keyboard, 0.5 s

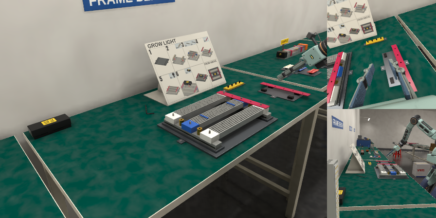R 524 383 1108, -47 70 55, 76 1 64, 52. Base. Camera 1302, -2 43 90, 100 5 0

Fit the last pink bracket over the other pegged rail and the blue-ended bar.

> d62 f24 w49 k1 l1
